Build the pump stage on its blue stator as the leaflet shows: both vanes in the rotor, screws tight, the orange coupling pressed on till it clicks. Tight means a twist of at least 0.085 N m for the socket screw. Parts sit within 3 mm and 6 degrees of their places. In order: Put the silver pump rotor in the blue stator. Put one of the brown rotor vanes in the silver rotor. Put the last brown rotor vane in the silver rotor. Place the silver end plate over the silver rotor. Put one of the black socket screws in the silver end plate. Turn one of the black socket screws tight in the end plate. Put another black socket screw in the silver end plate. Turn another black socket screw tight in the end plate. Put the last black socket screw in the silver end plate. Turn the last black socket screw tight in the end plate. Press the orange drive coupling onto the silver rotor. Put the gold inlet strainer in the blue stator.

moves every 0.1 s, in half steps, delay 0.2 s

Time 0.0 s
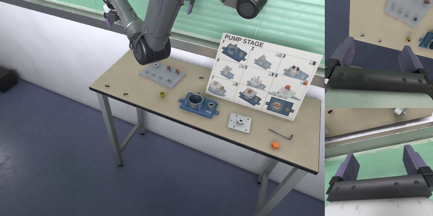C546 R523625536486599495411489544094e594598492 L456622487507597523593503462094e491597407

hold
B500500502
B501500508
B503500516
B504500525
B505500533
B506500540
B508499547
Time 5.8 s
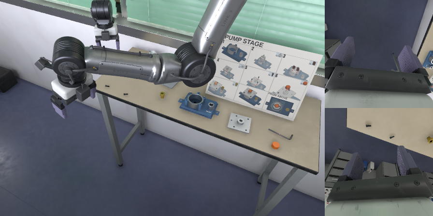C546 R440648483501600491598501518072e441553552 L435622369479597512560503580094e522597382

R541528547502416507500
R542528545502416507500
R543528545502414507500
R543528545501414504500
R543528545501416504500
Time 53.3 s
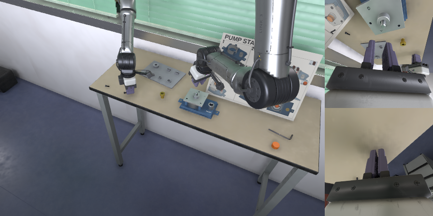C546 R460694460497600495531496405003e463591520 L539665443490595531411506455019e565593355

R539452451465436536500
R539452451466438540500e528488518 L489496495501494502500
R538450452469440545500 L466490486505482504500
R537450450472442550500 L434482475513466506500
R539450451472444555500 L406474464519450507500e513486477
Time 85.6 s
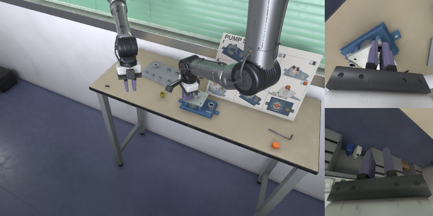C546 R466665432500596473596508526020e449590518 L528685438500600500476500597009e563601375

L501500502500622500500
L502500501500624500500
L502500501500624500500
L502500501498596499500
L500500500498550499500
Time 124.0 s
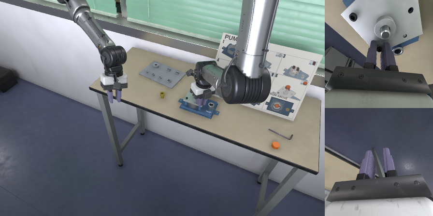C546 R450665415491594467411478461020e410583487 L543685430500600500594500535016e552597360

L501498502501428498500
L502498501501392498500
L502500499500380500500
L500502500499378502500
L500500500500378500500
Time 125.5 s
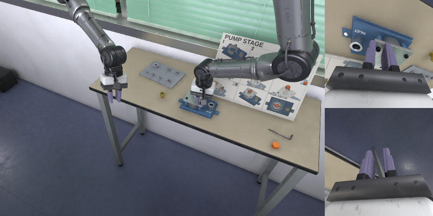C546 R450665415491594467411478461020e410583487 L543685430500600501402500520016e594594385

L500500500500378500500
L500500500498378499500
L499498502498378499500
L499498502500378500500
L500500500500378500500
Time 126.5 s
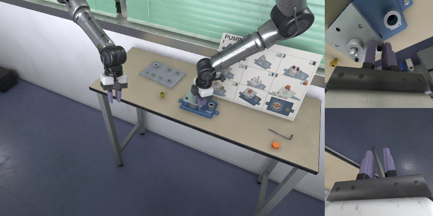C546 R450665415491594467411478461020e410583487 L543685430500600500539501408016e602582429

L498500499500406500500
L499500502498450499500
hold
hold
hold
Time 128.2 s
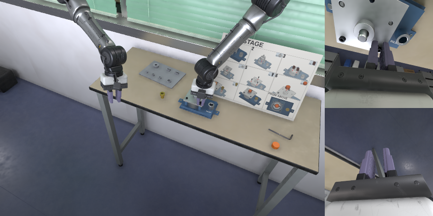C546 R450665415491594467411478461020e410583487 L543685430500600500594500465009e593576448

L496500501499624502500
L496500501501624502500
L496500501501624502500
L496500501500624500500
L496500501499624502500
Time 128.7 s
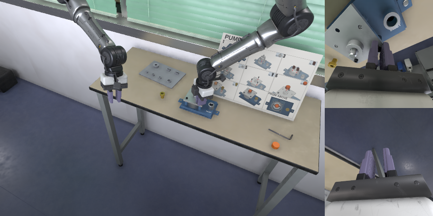C546 R450665415491594467411478461020e410583487 L543685430500600500519500402009e603584424

L496500501499622502500
L496500501499622502500
L496500501500624500500
L496500501500624500500
L496500501501624502500
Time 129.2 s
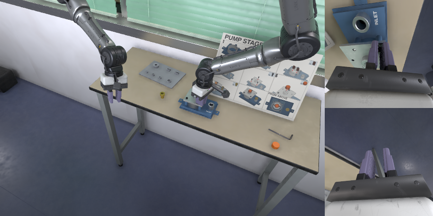C546 R450665415491594467411478461020e410583487 L543685430500600500423500436009e602590401

L496500501501624502500
L496500501499624502500
L496500501500624500500
L496500501500624500500
L496498501501624502500
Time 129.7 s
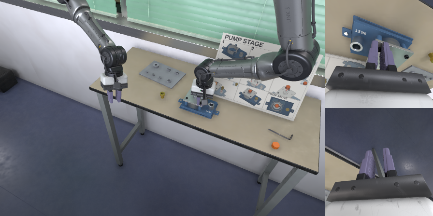C546 R451665415491594467411478461020e410583487 L543685430500600500408500538009e593594383

L496500501501624502500
L496500501499624502500
L496500501499624502500
L496500501500624500500
L496500501500622500500
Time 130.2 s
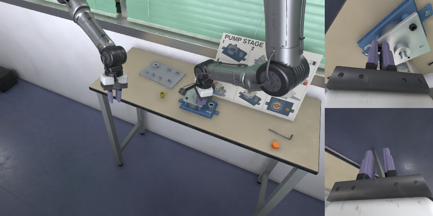C546 R450665415491594467411478461020e410583487 L543685430500600500491500600009e578597370

L496500501500622500500
L496500501502624501500
L496500501502598501500
L496500501499552502500
L496500501499516502500
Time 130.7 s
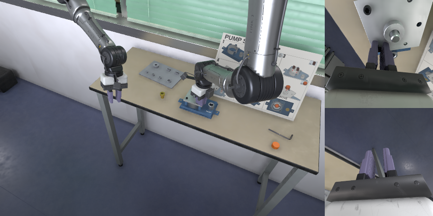C546 R450665415491594467411478461020e410583487 L543685430500600500583500555009e558597362

hold
hold
L496500501502500501510
L496500501500500500507
hold
hold
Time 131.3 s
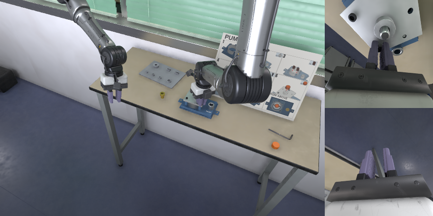C546 R451665415491594467411478461020e410583487 L543685430500600500594500535009e552597361

hold
hold
L502498501502474501500
L502498501502428501500
L502500501500394500500
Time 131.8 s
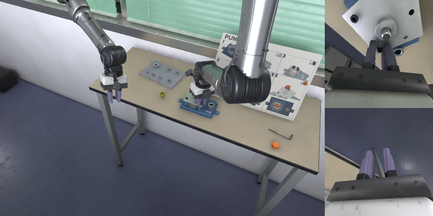C546 R450665415491594467411478461020e410583487 L543685431500600500594500535016e552597361

L502502501500380500500
L500500500500378500500
L501500498500378500500
L500500500500378500500
L500500500498378499500
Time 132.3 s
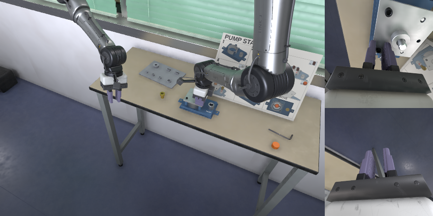C546 R450665415491594467411478461020e410583487 L543685431500600501535499594016e570597365

L500500500498378499500
L500500500500378500500
L500500500499378502500
L500500500500380500500
L502500501500380500500
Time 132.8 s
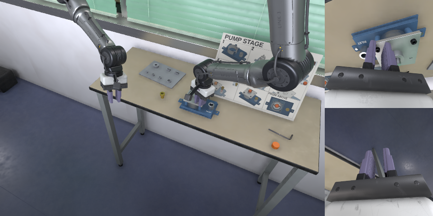C546 R450665415491594467411478461020e410583487 L543685431500600501433500574016e587595377

L500500500500378500500
L500500500498378499500
L498500501500378500500
L499500502500378500500
L500498500500378500500
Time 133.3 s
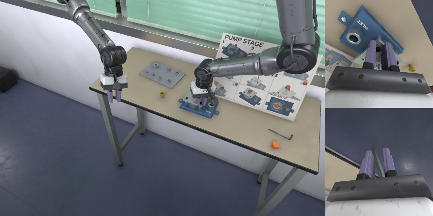C546 R450665415491594467411478461020e410583487 L543685430500600501403500476016e599592393

L500498500498380499500
L500500500498380499500
L499500502500378500500
L499500502500378500500
L500500500500380500500e484472593
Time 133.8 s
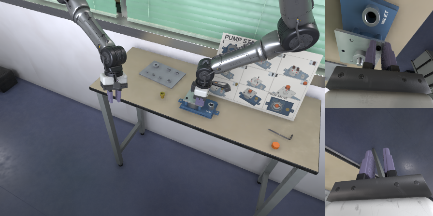C546 R450665415491594467411478461020e410583487 L543685430500600500475500403016e604586414

L500500500500378500500
L500500500498378499500
L498500501498380499500
L499500502500404500500e458478569
L500498500500450500500
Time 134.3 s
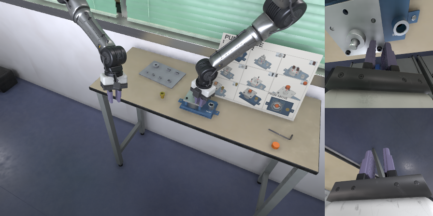C546 R450665415491594467411478461020e410583487 L543685430500600500574501433016e599579439

hold
hold
hold
L498500499500500500484
hold
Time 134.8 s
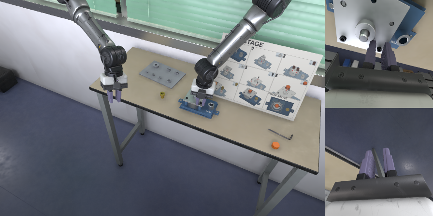C546 R450665415491594467411478461020e410583487 L543685431500600500596500470016e593576448

hold
hold
hold
hold
L496500501500526500500
L496500501500572500500
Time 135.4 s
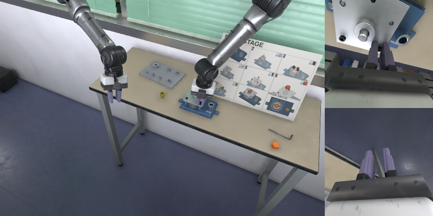C546 R450665415491594467411478461020e410583487 L543685430500600500596500471009e593576448

L496500501499608502500
L496500501501622502500
L496500501501624502500
L496500501499624502500
L496500501499624502500
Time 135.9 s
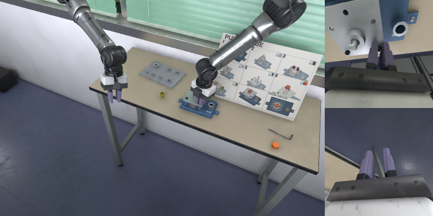C546 R451665415491594467411478461020e410583487 L543685430500600500559500419009e601581434

L496500501500624500500
L496500501500624500500
L496500501499624502500
L496500501501624502500
L496500501501624502500
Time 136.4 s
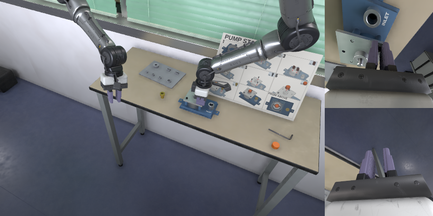C546 R450665415491594467411478461020e410583487 L543685430501600500456500410009e603588410

L496500501500624500500
L496500501499624502500
L496500501499624502500
L496500501502624501500
L496500501502624501500
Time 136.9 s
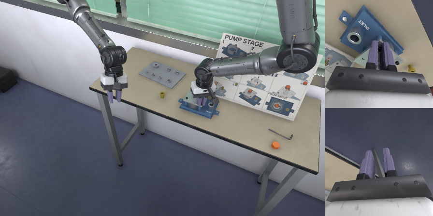C546 R450665415491594467411478461020e410583487 L543685430500600500400500496009e597593390

L496500501499624502500
L496500501499624502500
L496500501499624502500e432510446
L496500501502624501500
L496500501502622501500
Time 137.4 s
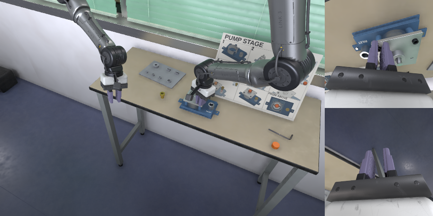C546 R450665415491594467411478461020e410583487 L543685430500600500450500586009e585596375

L496500501502622501500
L496500501499624502500
L496500501499624502500
L496500501501624502500
L496500501502598501500
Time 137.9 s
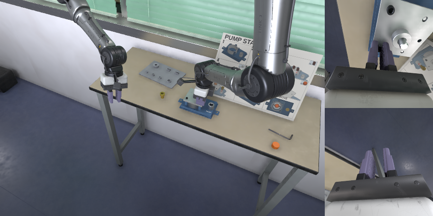C546 R450665415491594467411478461020e410583487 L543685430500600500552500585009e566597364

L496500501500552500500
hold
hold
L496500501499502502510
L496500501499502502507
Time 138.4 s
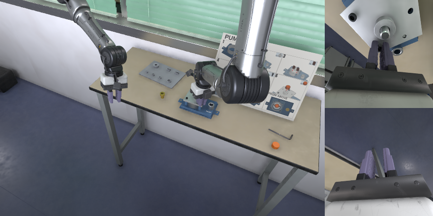C546 R450665415491594467411478461020e410583487 L543685430500600500594500535009e551597361

hold
hold
L500500500500492500500
L502500501502452501500
L502500501502408501500
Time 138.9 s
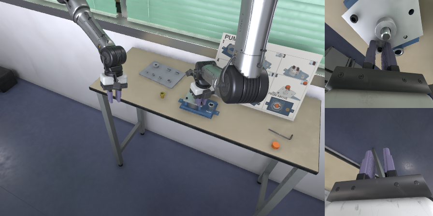C546 R450665415491594467411478461020e410583487 L543685431500600500594500534016e551597361

L504500501501382498500
L502500501501378498500
L500500500500378500500
L501500498499378502500
L500500500500378500500
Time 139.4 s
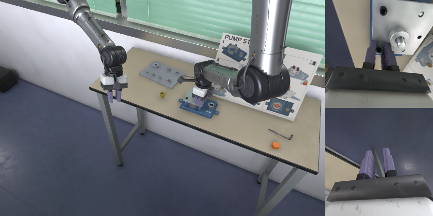C546 R450665415491594467411478461020e410583487 L543685431501600501545499589016e567597364

L500500500500378500500
L500500500498378499500
L502500501498378499500
L500500500500378500500
L500500500500378500500
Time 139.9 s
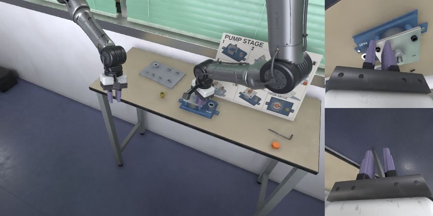C546 R450665415491594467411478461020e410583487 L543685430500600500442500581016e585596375

L500500500500378500500
L499500502500380500500
L500500500498380499500
L500500500498378499500
L500500500500378500500
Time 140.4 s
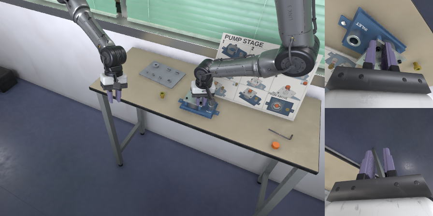C546 R450665415491594467411478461020e410583487 L543685430500600501401500487016e597593390

L499500502499378502500
L498500499498380499500
L499500502500380500500
L498500499500378500500
L500498500500378500500
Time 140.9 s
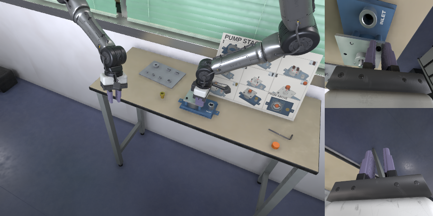C546 R450665415491594467411478461020e410583487 L543685430500600500465500406016e603587411

L499498502500380500500
L500500500500380500500
L500500500498378499500
L500500500499386498500
L499500502501426498500
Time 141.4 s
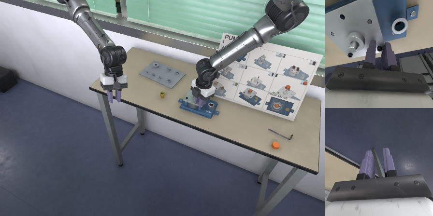C546 R450665415491594467411478461020e410583487 L543685430499600501566501425016e600580435

R500500500
hold
hold
L500500500498500501484
hold
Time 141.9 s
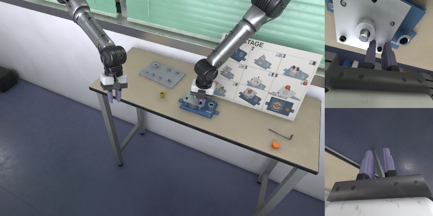C546 R450665415491594467411478461020e410583487 L543685430500600501596500470016e593576448

L500500500500500500500
hold
hold
hold
L496500501500508500500
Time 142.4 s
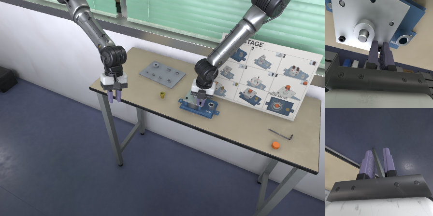C546 R450665415491594467411478461020e410583487 L543685430500600500595500470008e593576448

L496500501500548500500e528514460
L496500501499592502500
L496500501499616502500
L496500501499622502500
L496500501502624501500
L496498501502622501500
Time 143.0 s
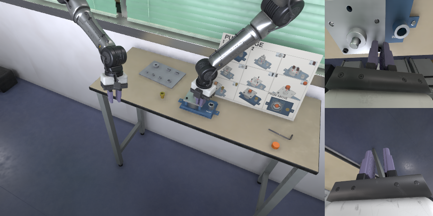C546 R451665415491594467411478461020e410583487 L543685430500600500568500427008e600580436

L496498501499622502500
L496500501499622502500
L496498501499624502500
L496498501499622502500
L496498501501622502500
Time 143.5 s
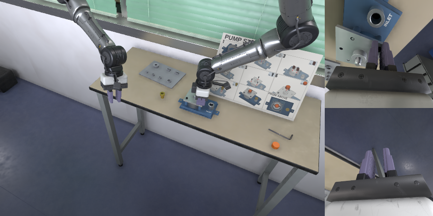C546 R451665415491594467411478461020e410583487 L543685430500600500468500405008e604587412

L496498501502622501500
L496498501500624500500
L496498501499624502500
L496498501499622502500
L496498501501622502500
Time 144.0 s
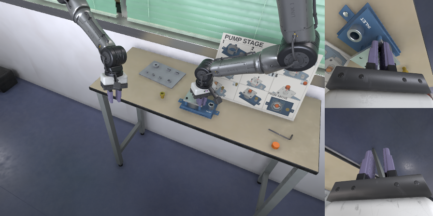C546 R450665415491594467411478461020e410583487 L543685430500600500401500483008e598592392

L496498501500622500500
L496498501500624500500
L496498501499624502500
L496500501501624502500
L498500501502624501500e425506450
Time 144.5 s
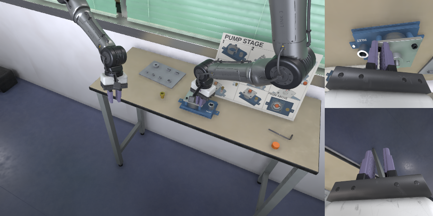C546 R450665415491594467411478461020e410583487 L543685430501600500437501578009e586596376

L499500502500624500500
L499500502500624500500
L500500500500616500500
L500500500500576500500
L501500498500532500500
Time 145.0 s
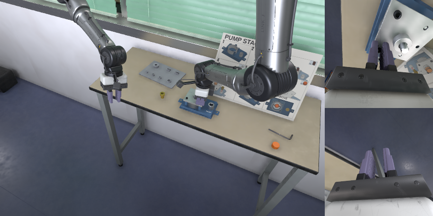C546 R450665415491594467411478461020e410583487 L543685431499600500539500592009e568597365

hold
hold
L501500498498500499510
L501500498498500499507
hold
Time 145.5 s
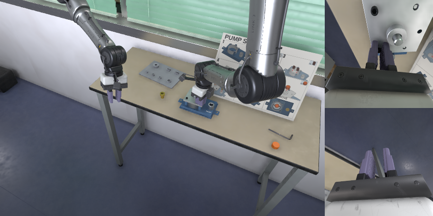C546 R450665415491594467411478461020e410583487 L543685431499600501567500574009e562597363

hold
hold
hold
hold
hold
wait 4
